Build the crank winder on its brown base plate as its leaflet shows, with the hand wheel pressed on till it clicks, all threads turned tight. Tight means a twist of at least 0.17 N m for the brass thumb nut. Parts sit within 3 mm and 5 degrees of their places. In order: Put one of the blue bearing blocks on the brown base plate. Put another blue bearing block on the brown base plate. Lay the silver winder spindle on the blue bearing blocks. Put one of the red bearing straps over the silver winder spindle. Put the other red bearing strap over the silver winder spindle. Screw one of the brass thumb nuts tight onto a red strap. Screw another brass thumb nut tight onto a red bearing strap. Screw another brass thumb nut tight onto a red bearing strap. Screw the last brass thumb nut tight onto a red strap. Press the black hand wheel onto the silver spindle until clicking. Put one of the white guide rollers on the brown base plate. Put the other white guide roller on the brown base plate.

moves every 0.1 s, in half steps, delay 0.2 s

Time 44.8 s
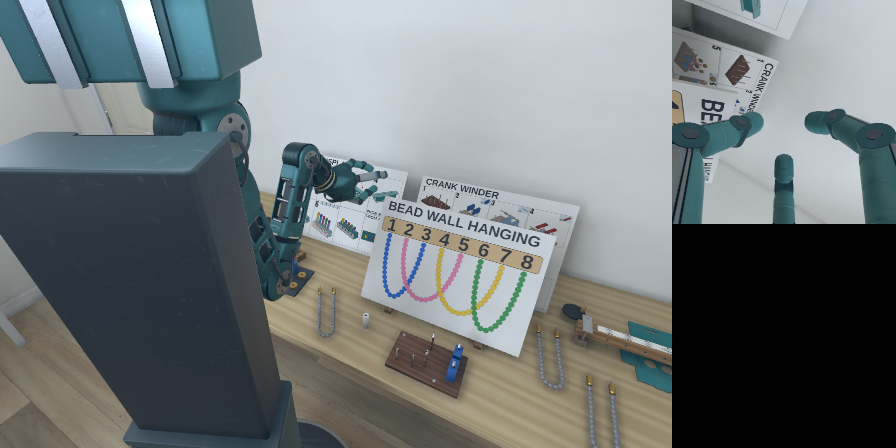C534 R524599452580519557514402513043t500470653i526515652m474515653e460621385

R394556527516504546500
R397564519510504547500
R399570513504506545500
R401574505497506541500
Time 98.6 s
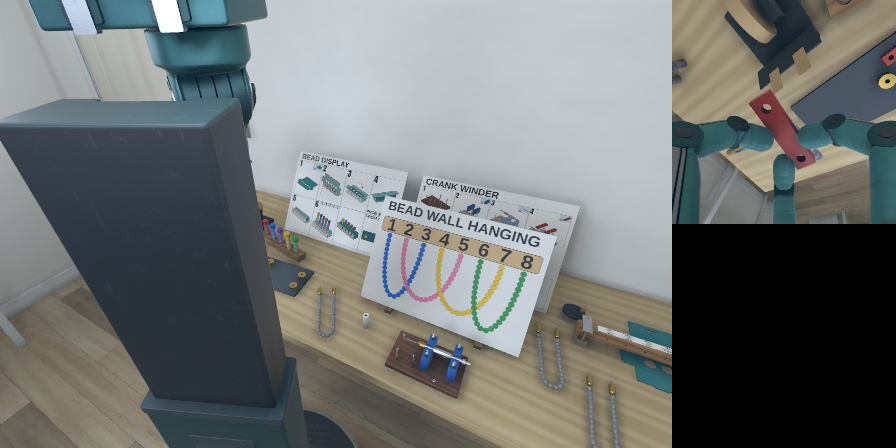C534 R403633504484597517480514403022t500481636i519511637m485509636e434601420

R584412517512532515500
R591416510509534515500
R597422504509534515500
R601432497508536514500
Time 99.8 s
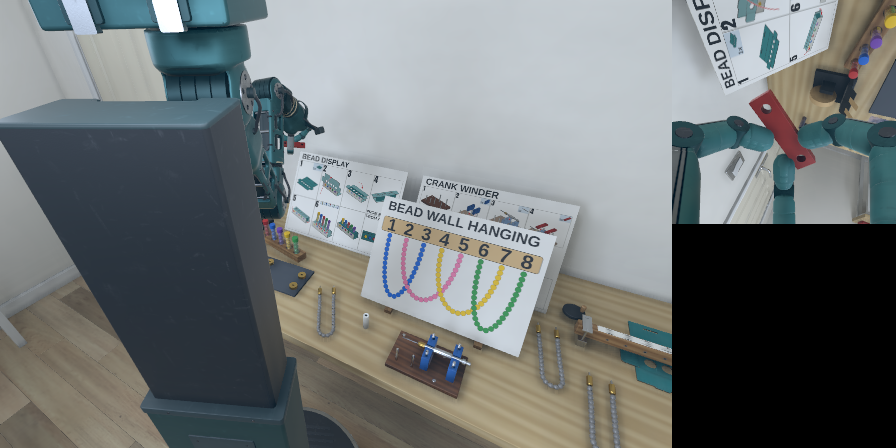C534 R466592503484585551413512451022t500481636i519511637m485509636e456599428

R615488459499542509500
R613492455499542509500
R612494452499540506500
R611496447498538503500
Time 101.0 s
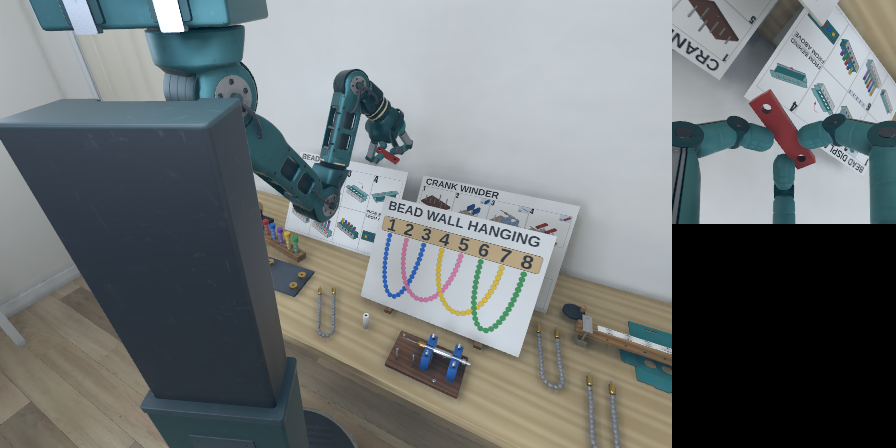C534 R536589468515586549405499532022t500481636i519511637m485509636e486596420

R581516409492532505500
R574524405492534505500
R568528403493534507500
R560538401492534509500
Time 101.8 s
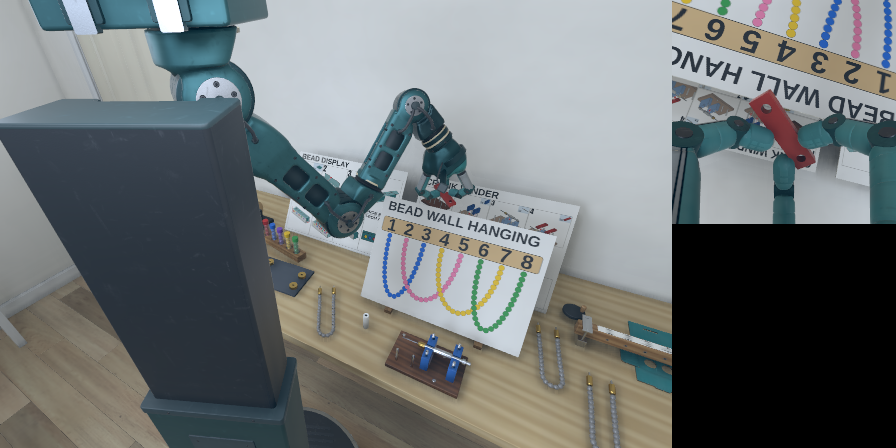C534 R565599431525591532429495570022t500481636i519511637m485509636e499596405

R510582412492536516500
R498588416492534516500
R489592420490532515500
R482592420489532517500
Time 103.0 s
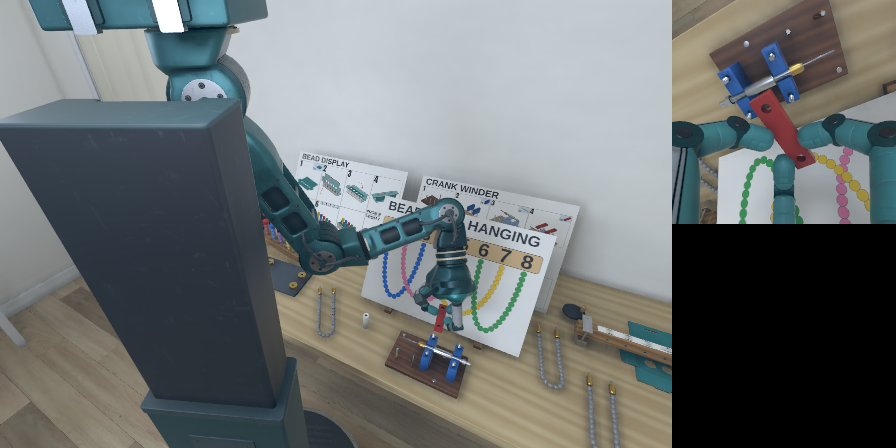C534 R557652377503600502494498600022t500481636i519511637m485509636e489605386

R490538489496504502500
R495530497
R498522499
hold
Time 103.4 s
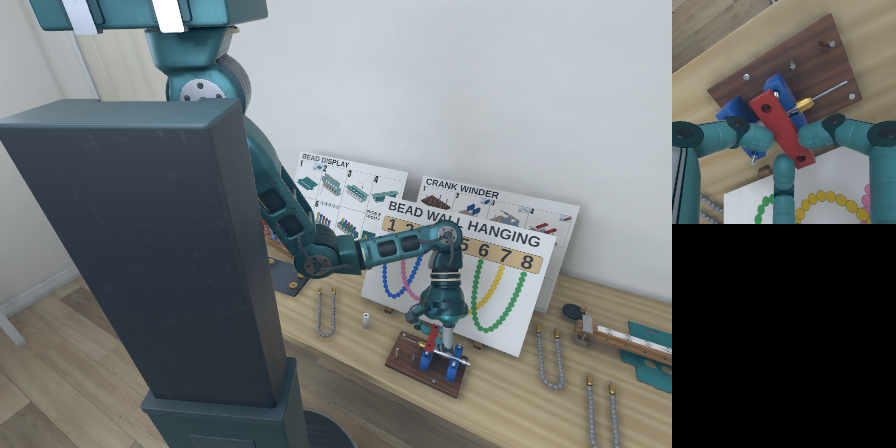C534 R553661373500600499499501600022t500481636i519511637m485509636e487606385

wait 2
R500500500
hold
R501502506495504497500
R501502510489508495500
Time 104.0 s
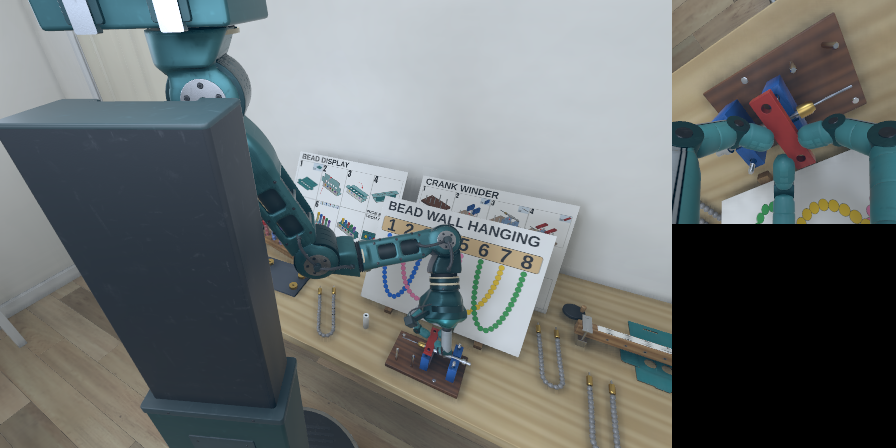C534 R553664373500600499499501600022t500481636i519511637m485509636e487606385

R501504510490506496500
R501504503
R500506500
R500506500
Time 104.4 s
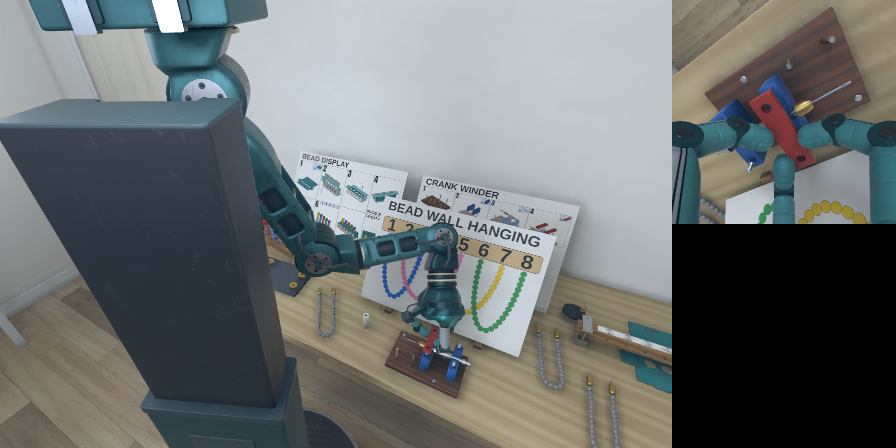C534 R553665374502600494503506600022t500481636i519511637m485509636e487606386

R500506500
R500506500
R500508500
R499510502
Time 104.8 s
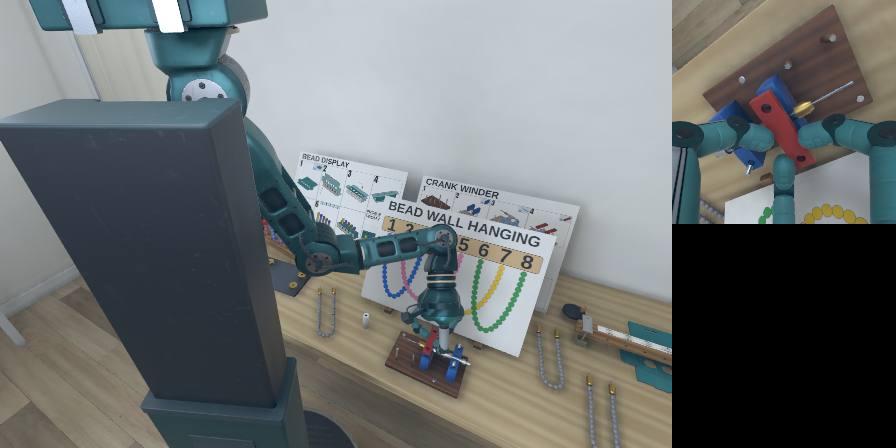C534 R553666374502600494503506600022t500481636i519511637m485509636e488606386

R497510501
R497510501
R497510501
R500508500
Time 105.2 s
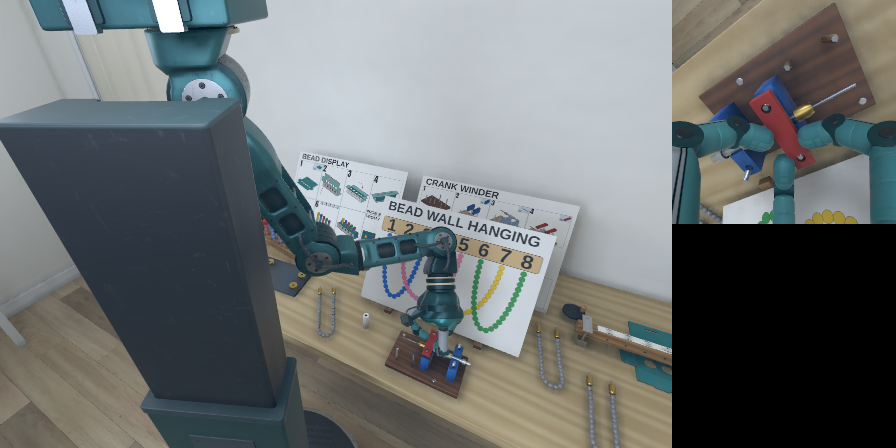C534 R553667374502600494503506600022t500481636i519511637m485509636e487606386

R500506500
R500504500
hold
hold
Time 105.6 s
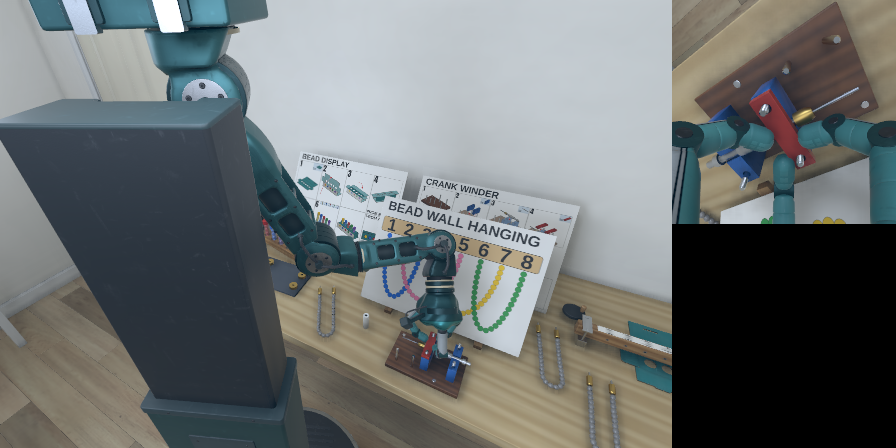C534 R553669374502600494503506600022t500481636i519511637m485509636e487606386

Rt500501499
Rt500499500i497498498m500500499
Rt500495501i501501499m495503500
Rt500492502i504502500m492505501
Rt500492501i504502500m492505501
hold
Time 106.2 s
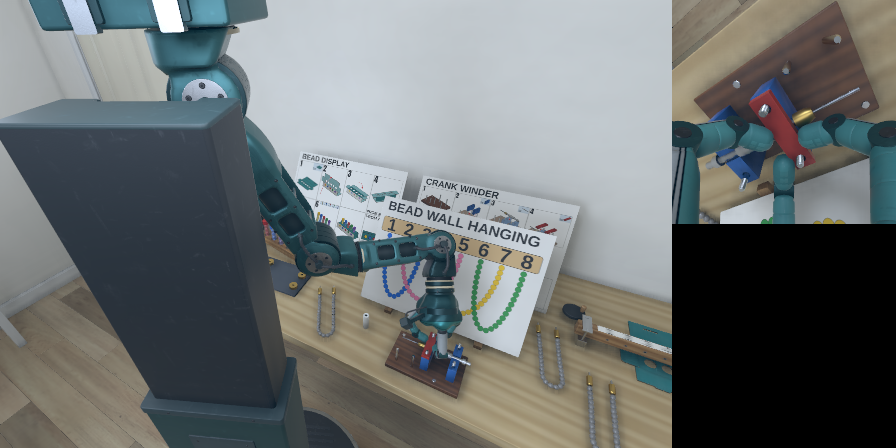C534 R553670374502600494503506600024t500480635i519511636m484509636e488606386

Rt500499500m498501500
hold
hold
hold
hold
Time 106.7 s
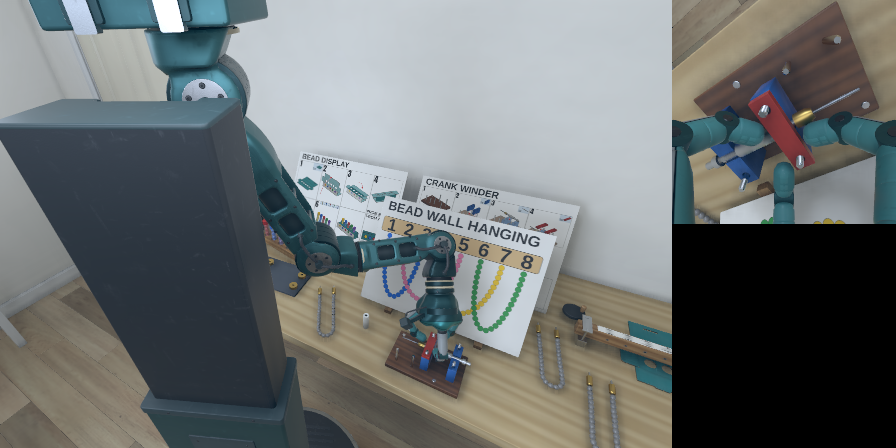C534 R553670374502600494503506600037t500473637i523513636m477513637e488606386

hold
R500494500
R502466501
R504436505501498498500t500498500i502501500m498501500
R507416526504492490500
R510412549507486485500
R512416571511480479500
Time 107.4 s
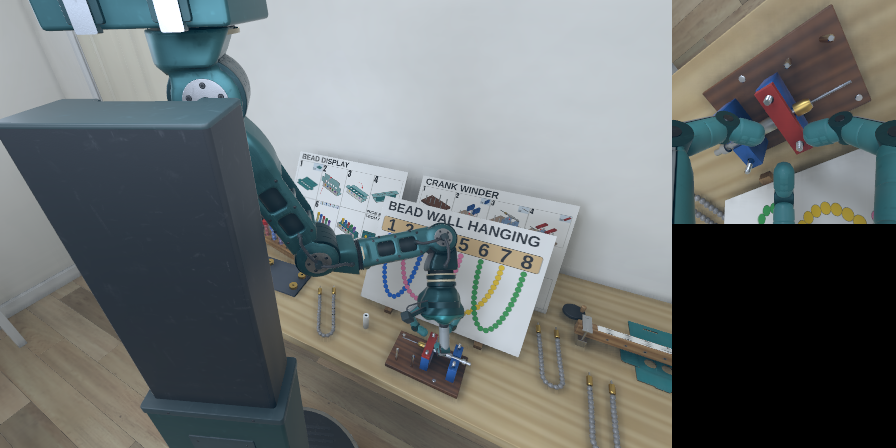C534 R553665374502600494503506600037t500473637i523513636m477513637e487606386

R510422586514476474500
R501424593515472472500
R495422591516472470500
R485420588518472471500
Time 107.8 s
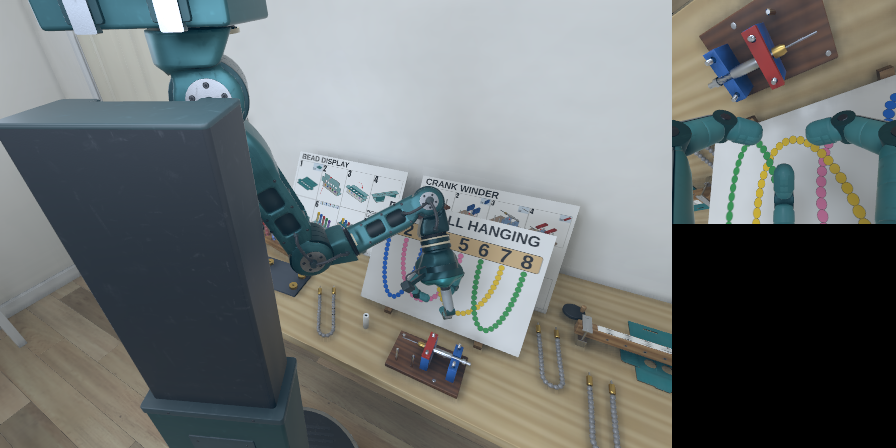C534 R556645388518598502490500599041t500472637i525514636m475514637e483607389

R478418585517472473500
R465418582519470474500
R459420581519470474500
R451426578518470478500
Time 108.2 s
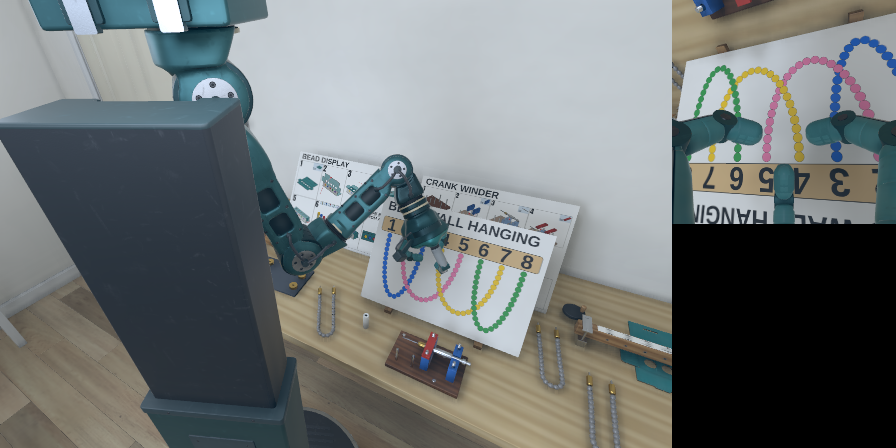C534 R554628407536592518469493595041t500472637i525514636m475515637e477609391

R444430578517468480500
R437440581517466485500
R433450585515466488500
R427464586511466493500
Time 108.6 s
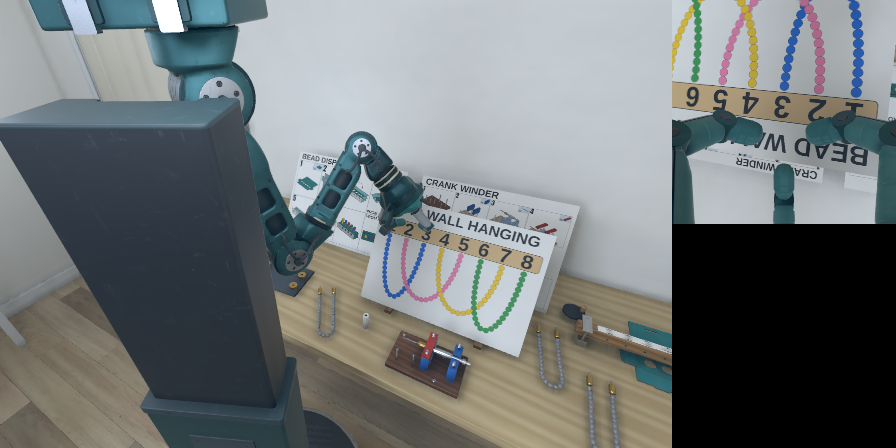C534 R545612425545581538448489585041t500472637i525514636m475515637e471610393

R424476587510464499500
R422488588507464504500
R419496588504466505500
R415504586501468506500
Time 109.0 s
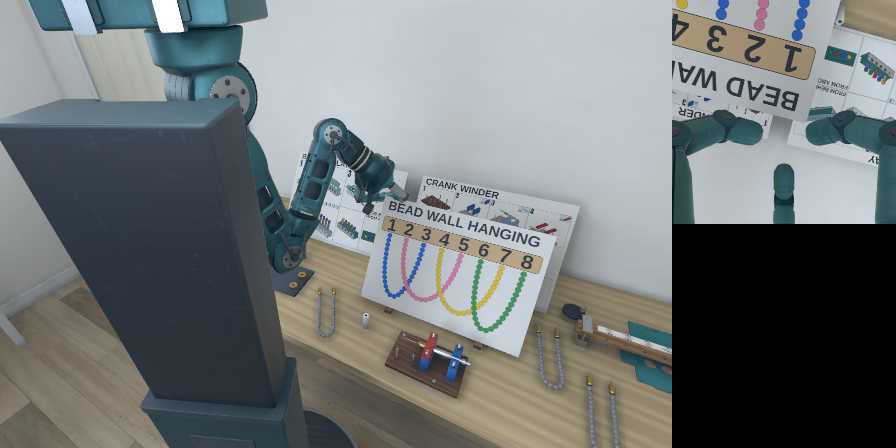C534 R529603443538574555428486568041t500471637i525514636m475515637e467611395

R413510582499468506500
R410516576496468510500
R406520571496468510500
R402524566495468508500
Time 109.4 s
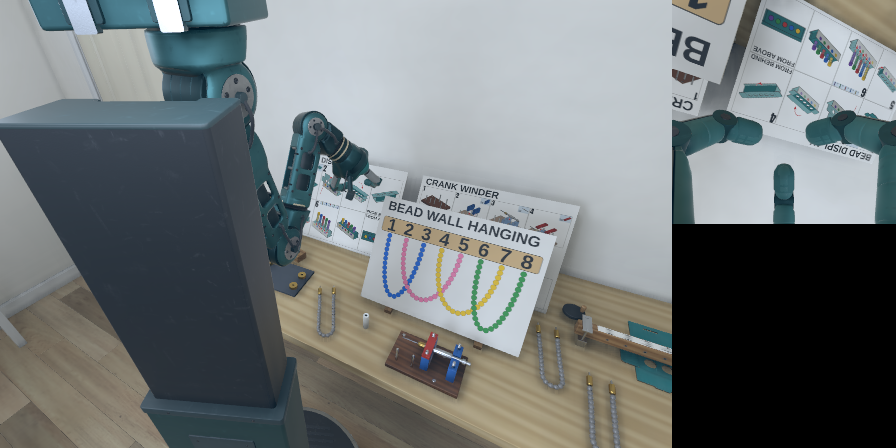C534 R511604462521575562415483549041t500471637i525514636m475515637e464610400

R400528562493468507500
R398530554490470508500
R395532547490470508500
R390534540489472507500
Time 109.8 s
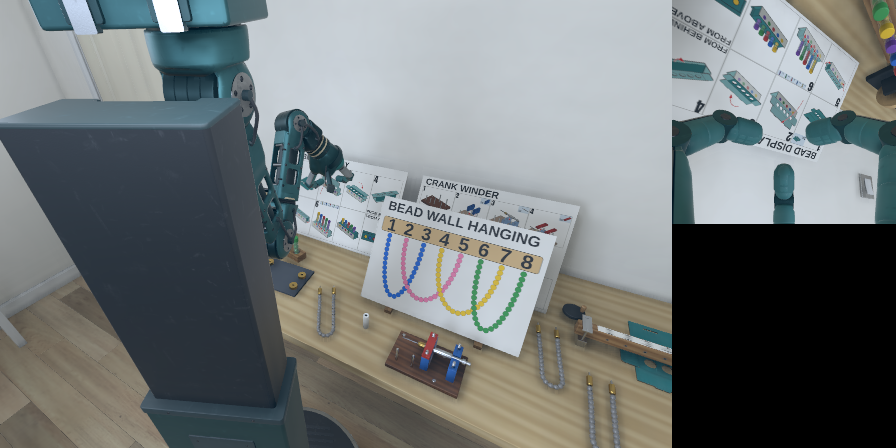C534 R491609476503579562407480530041t500471637i525514636m475515637e460609404

R390536533488472504500
R390540528486472503500
R392546522486474503500
R393552513483476501500
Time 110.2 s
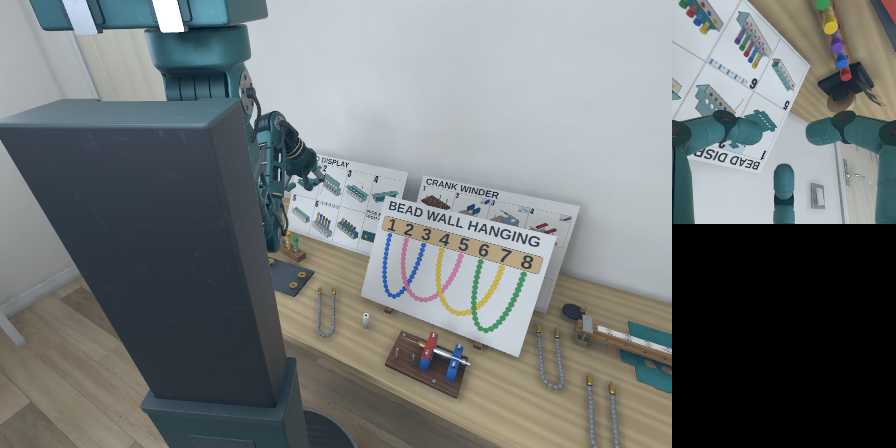C534 R467616485488583554403478512041t500471637i525514636m475515637e455609407

R395560505479476499500
R404570499477480495500
R417582493475484491500
R436596486472486487500
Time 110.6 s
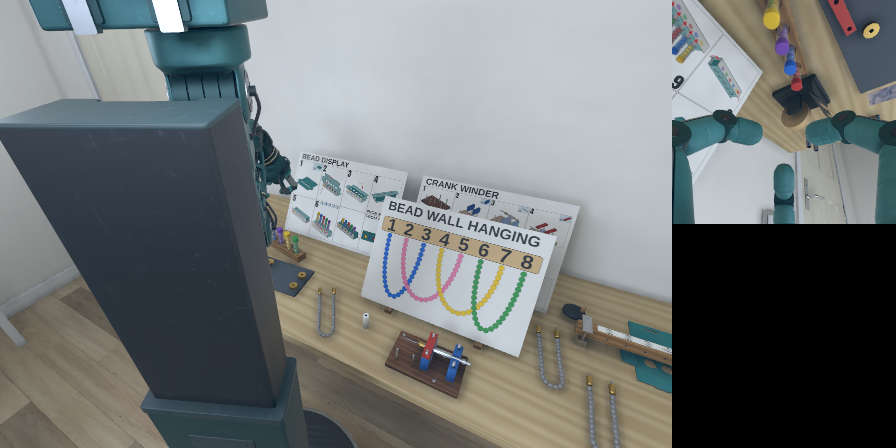C534 R445627488479589540402478497041t500471637i525514636m475515637e449608410

R456604480471490482500
R470602472472492480500
R478594467475492480500
R486582465478492482500
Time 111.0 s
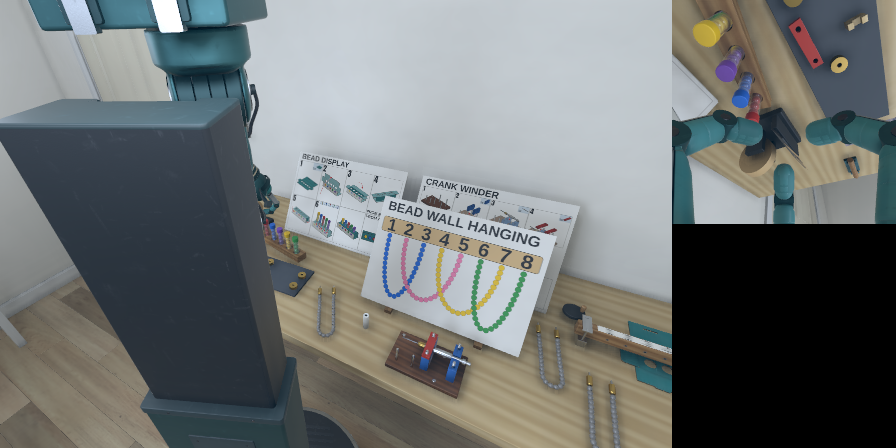C534 R431644486483596522402484492041t500471637i525514636m475515637e443606412

R491570469482494484500
R495556478489496488500
R497544489
R500532496498498499500
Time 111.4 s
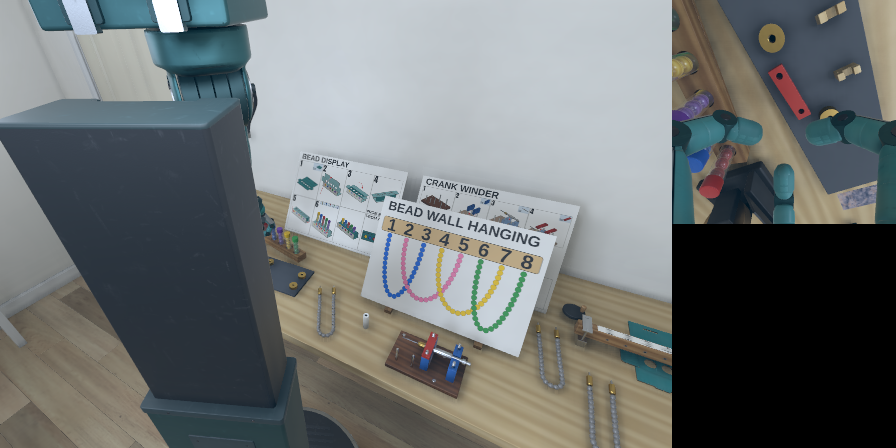C534 R427665478498600502401498488041t500471637i525514636m475515637e439605414

R500524496
R500512500
hold
hold
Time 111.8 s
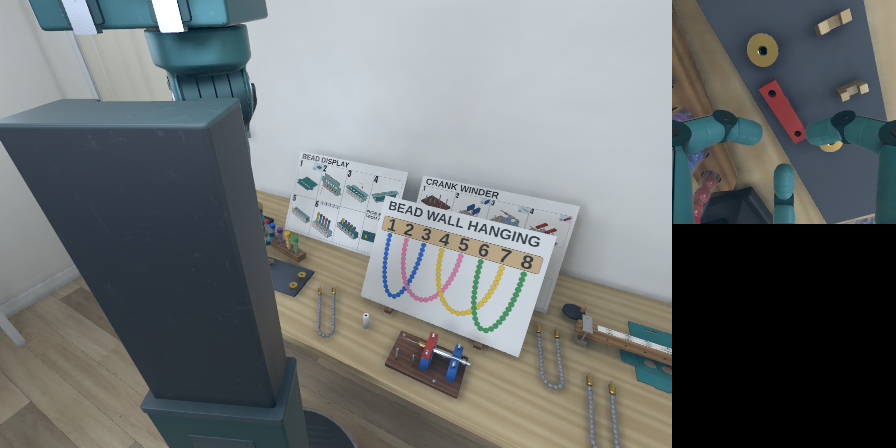C534 R427672476500600500401500486041t500471637i525514636m475515637e437604415

hold
R501514498
R500528496
R499534497
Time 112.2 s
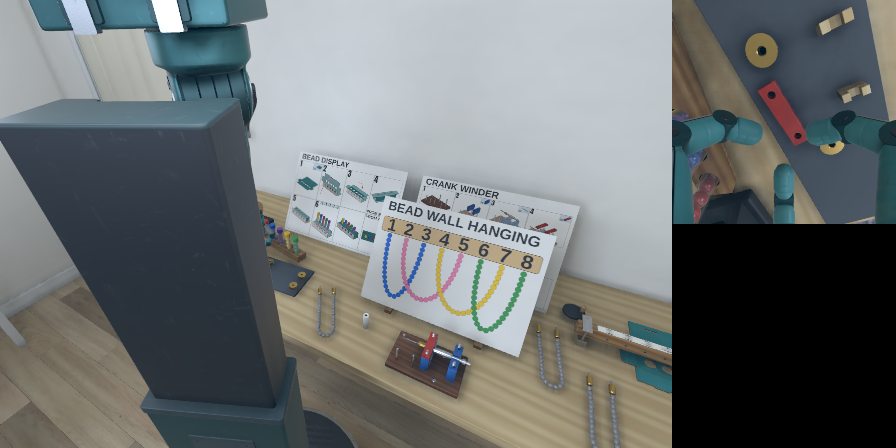C534 R427673476500600500401500486041t500471637i525514636m475515637e437604415

R498532499
R500524500
R500516500
R500508500
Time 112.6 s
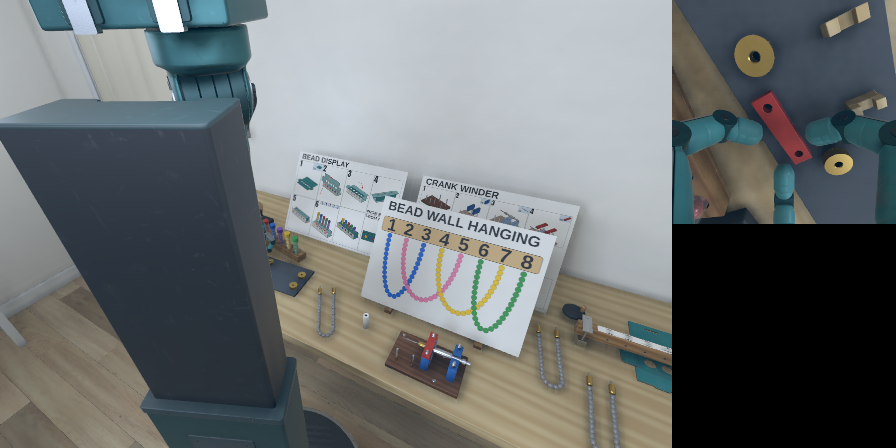C534 R427680475500600499401500486041t500471637i525514636m475515637e437604416

hold
hold
Rt500504500i498499501m503499500
Rt500506500i496498501m504497500
hold
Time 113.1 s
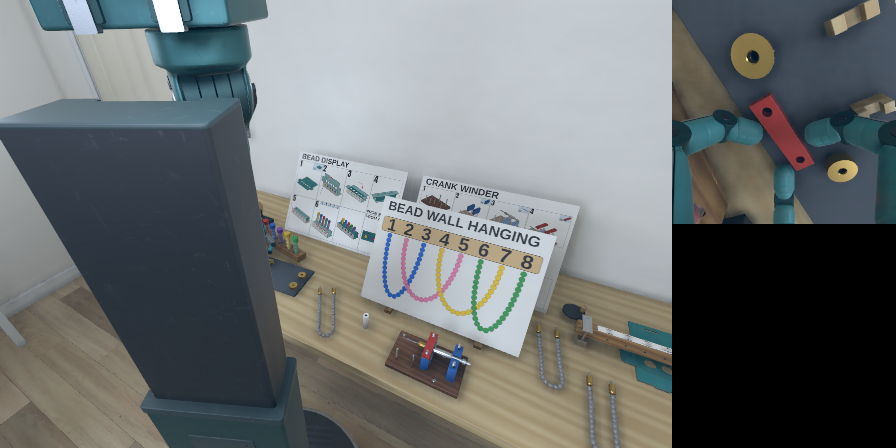C534 R427681476500600500401500486040t500471637i524514636m475515637e437603417

Rt500504500i495497500m504497500
Rt500503500i495497500m504497500
Ri495497500m504497500
Rt500500499i500500499m505497500
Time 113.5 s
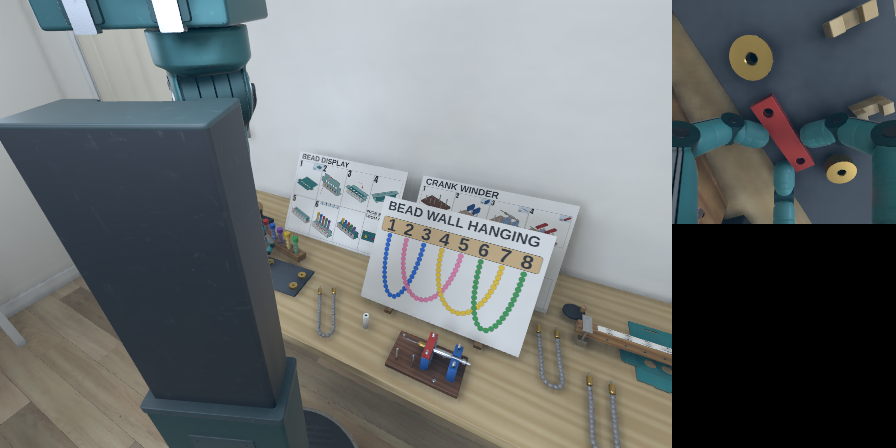C534 R427682475500600499401500486030t500477637i520512637m479512637e437603416

Rt500498499i500500499m505497499
Rm505497499
Rt500502499i495497498m502499498
Rt500504499i493496497m503498497
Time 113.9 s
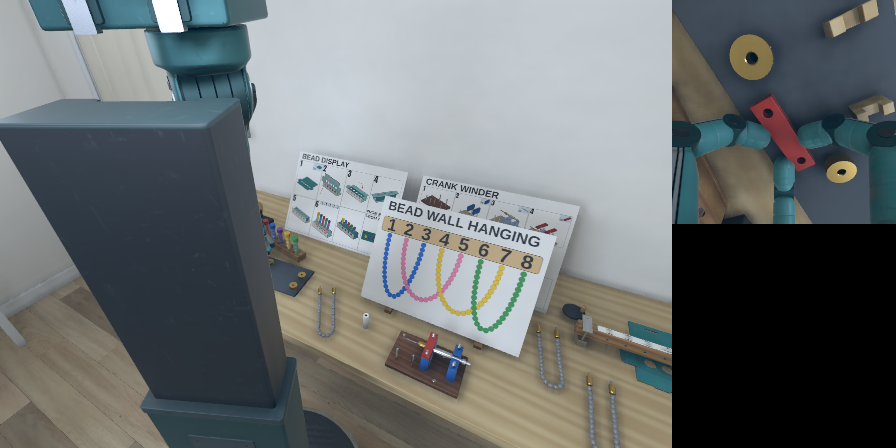C534 R427682475500600500401500486026t500478636i519511637m483510637e437603416

hold
Rt500503499
hold
hold
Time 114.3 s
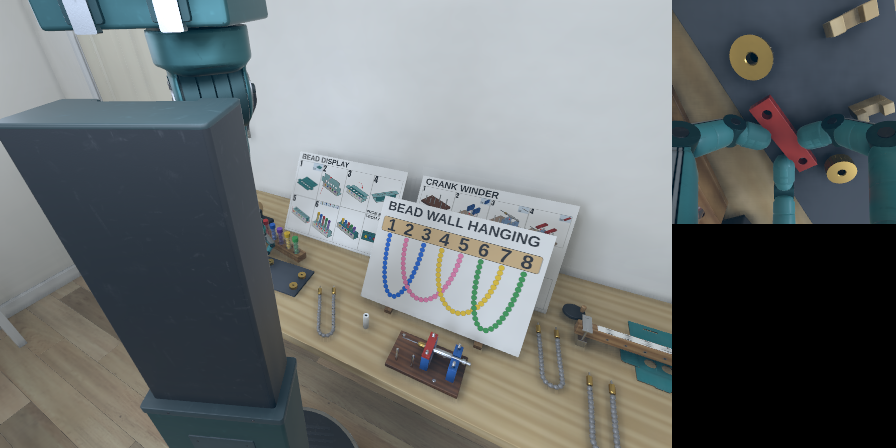C534 R427682475500600500401500486024t500479636i518511637m484509636e437603416

R504476498500502500500
R510450492502504501500
R527432479502512501500
R547428463500518500500
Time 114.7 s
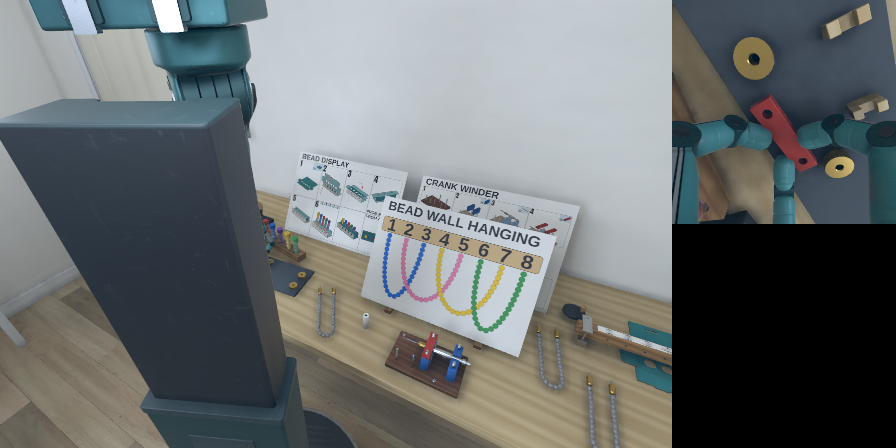C534 R427678475500600500401500487023t500479636i518511637m484509636e437604416

R568432448500522500500
R581444438503524499500
R591464430507524500500
R594480425509524501500
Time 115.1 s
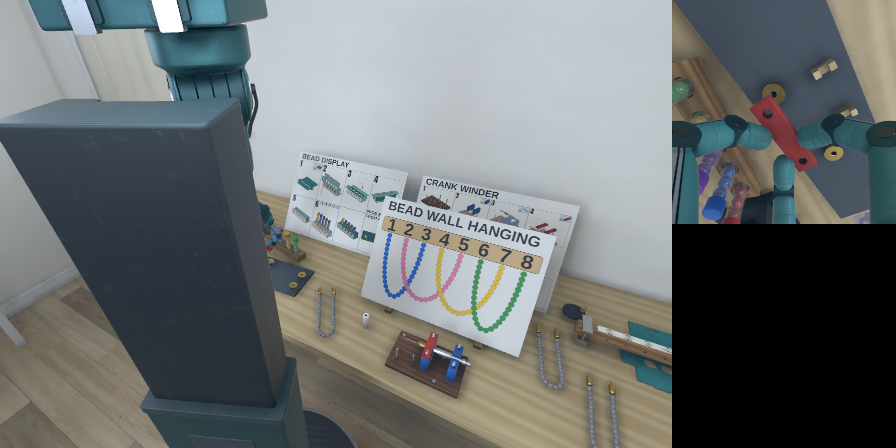C534 R438664467500600501400500500023t500480636i518511637m484509636e443608406

R599492421506528499500
R598498422504532498500
R597500424499534497500
R596500426496538500500
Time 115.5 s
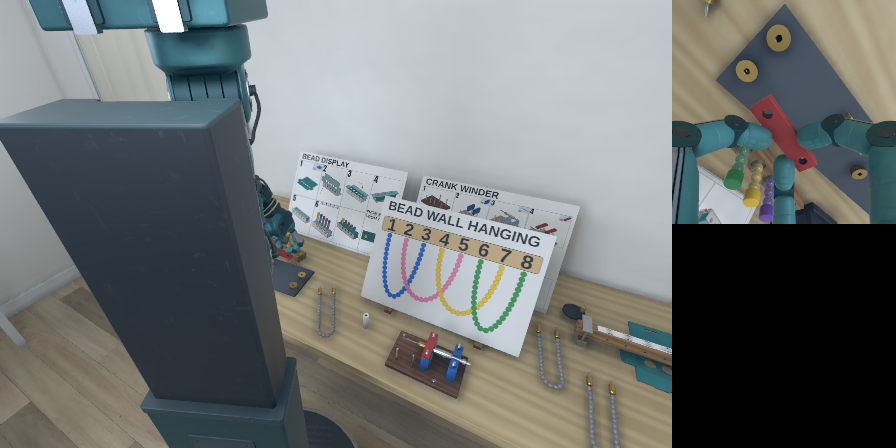C534 R455660453500600506401499516023t500480636i518511637m484509636e452613388

R596502426493540500500
R596502426493544500500
R596500426493544500500
R598500427492544502500
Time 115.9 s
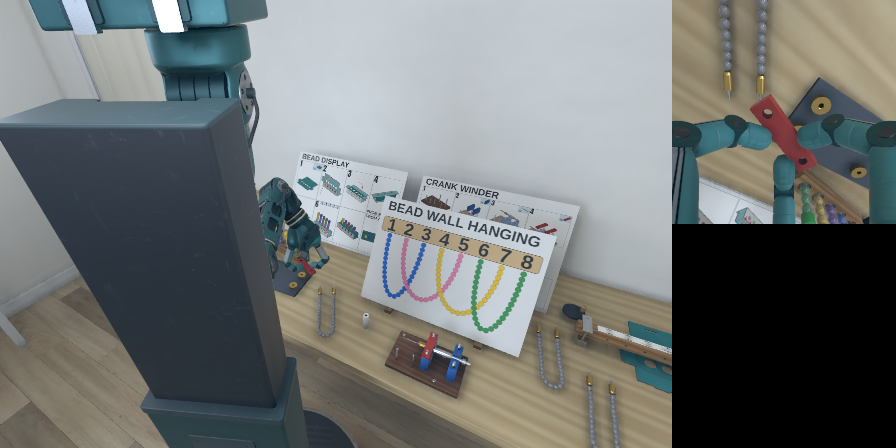C534 R475660437501600505409499541023t500480636i518511637m484509636e453613377

R599500425493542500500
R599500425497540498500
R599500425498538499500
R599500425498538499500
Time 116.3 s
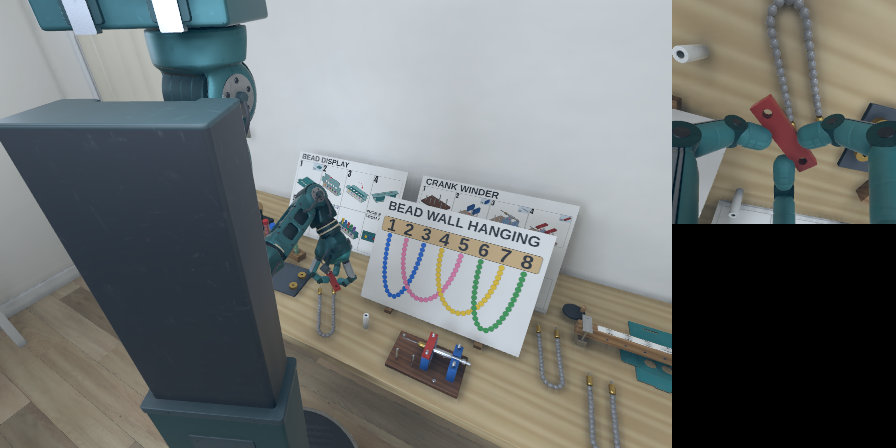C534 R495660421499600500426499567023t500480636i518511637m484509636e450613376

R599500425497538498500
R599500425497536498500
R600500426498536496500
R599500425498534496500
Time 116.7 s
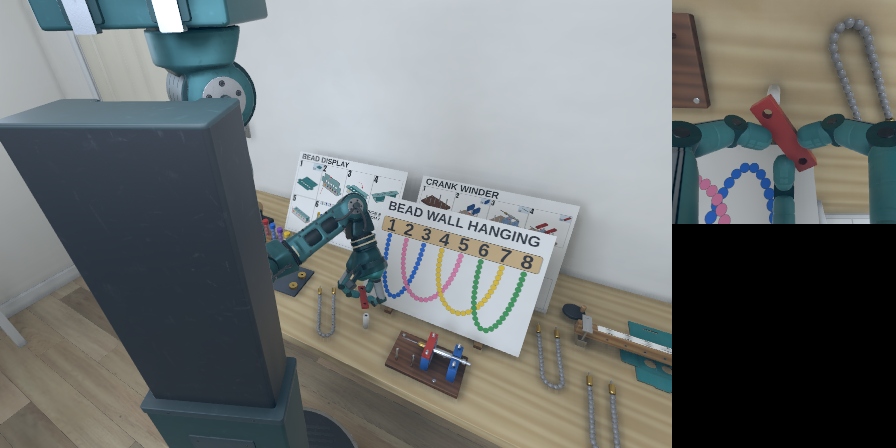C534 R518660403499600500450499587023t500480636i518511637m484509636e454613382

R600500423497534498500
R599500425498532499500
R598500427498530499500
R594498429498528499500
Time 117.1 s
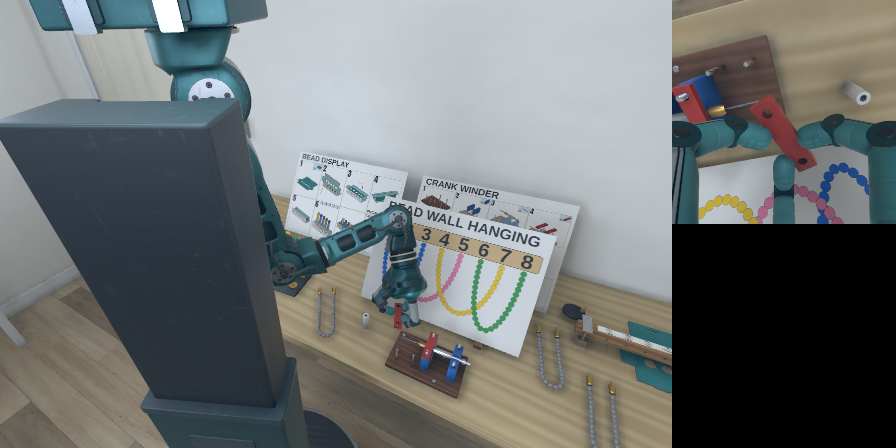C534 R538660387499600500473500596023t500480636i518511637m484509636e468611386

R585498435498526499500
R574498445498522499500
R561502455498516499500
R548506464498512499500
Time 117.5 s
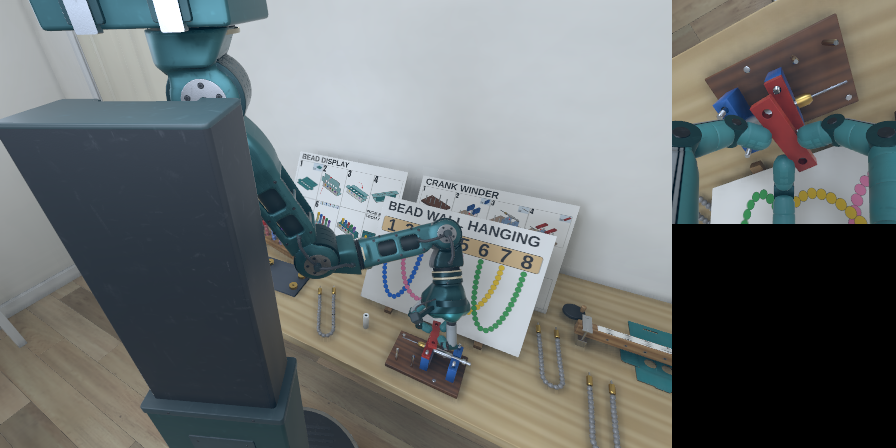C534 R556660373499600500493499600023t500480636i518511637m484509636e487606385

R529516476498508499500
R515520488
R505514496
hold
